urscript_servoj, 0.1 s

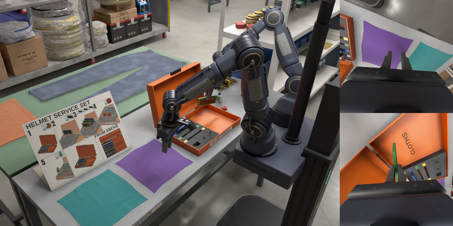R joints -12 38 12 104 -28 39 -20, 461 -26 136, 12 21 -97, -88 47 0, 7. L joints 12 4 -35 110 -11 47 -27, 300 484 181, 10 3 -99, -24 97 0, 25. Torso joints 549. Base. Camera -356 1205 976, 56 -63 -54, -75 -66 0
servoj([-0.2066, 0.6650, 0.2157, 1.8122, -0.4938, 0.6743, -0.3407]) # right
rq_move(239) # right
servoj([0.2077, 0.0745, -0.6056, 1.9261, -0.1957, 0.8197, -0.4652]) # left
rq_move(197) # left
set_torso([0.549])
set_base([0.000, 0.000, 0.0000])

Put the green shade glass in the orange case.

servoj([-0.3001, 0.7468, 0.2535, 1.7481, -0.5065, 0.7068, -0.3464]) # right
rq_move(255) # right
servoj([0.2082, 0.0749, -0.6058, 1.9257, -0.1945, 0.8200, -0.4666]) # left
set_base([0.000, 0.000, 0.0002])
